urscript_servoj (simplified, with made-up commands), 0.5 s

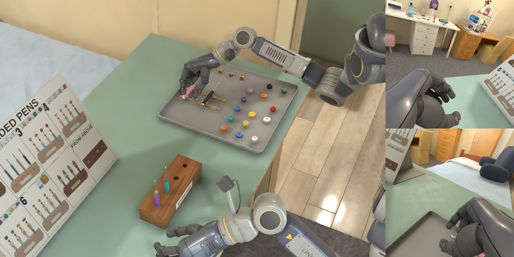R joints 73 41 -52 77 66 -62 -13, 549 -412 69, 21 38 -90, 98 -12 18, 10, tips 15 29 125, 15 65 126, 6 43 74, -10 40 66, -21 39 60. L joints 56 11 -71 121 -22 -70 100, 526 190 160, 73 -37 -57, -45 -89 0, 25, tips 15 -27 124, 21 -66 125, 4 -67 125, -12 -67 122, -27 -69 109. Torso joints 627. Base. Camera 393 808 1111, 9 -71 -70, -99 -12 0
right: servoj([1.2808, 0.7182, -0.9071, 1.3433, 1.1562, -1.0835, -0.2312])
right: rq_move(228)
right: set_thumb([0.015, 0.029, 0.125])
right: set_index([0.015, 0.065, 0.126])
right: set_middle([0.006, 0.043, 0.074])
right: set_ring([-0.010, 0.040, 0.066])
right: set_little([-0.021, 0.039, 0.060])
left: servoj([0.9733, 0.1955, -1.2347, 2.1039, -0.3879, -1.2268, 1.7420])
left: rq_move(190)
left: set_thumb([0.015, -0.027, 0.124])
left: set_index([0.021, -0.066, 0.125])
left: set_middle([0.004, -0.067, 0.125])
left: set_ring([-0.012, -0.067, 0.122])
left: set_little([-0.027, -0.069, 0.109])
set_torso([0.627])
set_base([0.000, 0.000, 0.0000])

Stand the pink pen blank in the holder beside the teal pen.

right: servoj([1.2101, 0.8405, -0.7932, 1.0182, 1.2603, -1.1250, -0.1539])
right: rq_move(229)
right: set_index([0.015, 0.064, 0.126])
left: servoj([0.9745, 0.1945, -1.2349, 2.1044, -0.3882, -1.2260, 1.7409])
left: rq_move(189)
left: set_index([0.021, -0.067, 0.125])
